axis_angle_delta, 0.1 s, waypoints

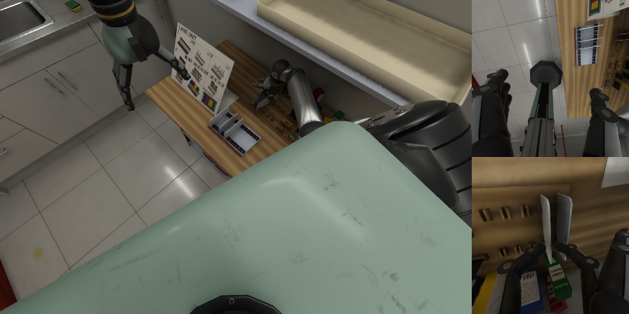R 603 -535 87, 28 -12 -95, 95 20 26, 13, tips 0 -16 145, 23 101 131, 0 15 147, -23 99 132. L 484 -39 503, 0 0 -100, 0 -100 0, 126, tips 0 76 145, 23 -74 147, 0 -74 147, -23 -74 147. Base. Head -31 66. Camera 106 -33 820, 35 -21 -91, -52 -86 0

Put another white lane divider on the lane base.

right position: 0.1 0.0 -1.4; rotation: 0.11 0.98 -0.14 0.3; gripper: 1.3; thumb: 0.0 0.0 0.0; index: 0.0 0.3 -0.3; middle: 0.0 0.0 0.0; ring: 0.0 0.4 -0.4
left position: 0.0 0.1 0.0; rotation: -0.78 -0.62 0.01 0.1
base: 0.0 0.0 0.0
head: 0.1 -0.6
